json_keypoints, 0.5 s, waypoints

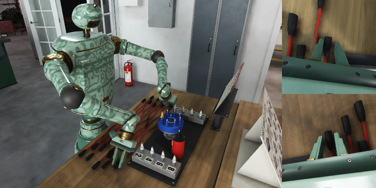R 464 -324 16, -2 -58 -81, -100 3 0, 27. L 487 281 16, 10 56 -82, 99 -10 5, 27. Base. Camera 897 -833 709, -45 77 -46, 87 50 -2
{"right": {"points": [466.3, -254.2, 113.3, 487.7, -324.5, 15.6, 440.9, -323.1, 15.6]}, "left": {"points": [475.5, 213.7, 114.8, 510.8, 278.9, 17.6, 463.7, 283.7, 15.2]}, "base": [0.0, 0.0, 0.000]}

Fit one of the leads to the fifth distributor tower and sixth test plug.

{"right": {"points": [466.6, -253.9, 110.7, 473.8, -323.6, 12.8, 453.8, -323.1, 13.0]}, "left": {"points": [475.2, 214.8, 112.0, 496.8, 280.5, 13.5, 476.6, 282.6, 12.5]}, "base": [0.0, 0.1, 0.000]}
